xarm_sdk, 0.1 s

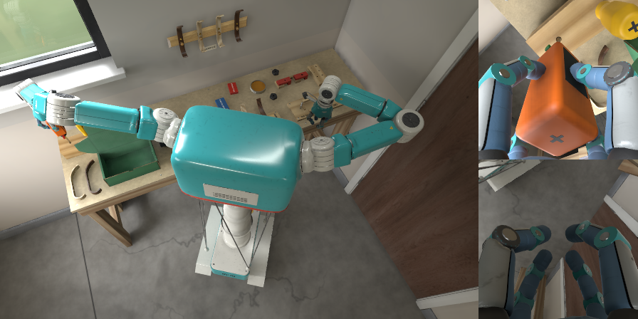R 307 -282 247, 0 0 -100, 29 -96 0, 24, tips 0 -18 123, 19 0 123, 0 19 123, -18 0 124. L 81 817 220, -1 2 -100, 66 -75 -2, 35, tips 0 23 122, 24 0 122, 0 -25 122, -24 0 122. Base. Camera -547 -102 1363, 48 9 -88, 20 -98 1
right.set_servo_cartesian([307.4, -281.8, 246.7, 179.9, 0.0, 16.9])
right.set_gripper_position(164)
right.move_thumb(0.0, -18.5, 123.1)
right.move_index(18.5, 0.0, 123.4)
right.move_middle(0.0, 19.2, 123.5)
right.move_ring(-18.1, 0.0, 123.7)
left.set_servo_cartesian([80.7, 817.1, 219.6, -179.1, -0.3, 41.5])
left.set_gripper_position(233)
left.move_thumb(0.0, 23.3, 121.9)
left.move_index(24.2, 0.0, 122.4)
left.move_middle(0.0, -24.6, 122.4)
left.move_ring(-23.9, 0.0, 122.1)
base.move(0.0, 0.0, 0.0)

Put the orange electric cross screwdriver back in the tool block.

right.set_servo_cartesian([307.2, -282.2, 246.6, 179.9, 0.0, 16.9])
right.set_gripper_position(161)
right.move_thumb(0.0, -18.1, 123.1)
right.move_index(18.6, 0.0, 123.3)
right.move_middle(0.0, 19.3, 123.9)
right.move_ring(-18.2, 0.0, 123.6)
left.set_servo_cartesian([80.9, 817.0, 218.7, -179.1, -0.4, 41.5])
left.set_gripper_position(133)
left.move_thumb(0.0, -12.1, 96.6)
left.move_index(-21.4, 0.0, 82.0)
left.move_middle(0.0, 21.9, 81.1)
left.move_ring(22.0, 0.0, 81.3)
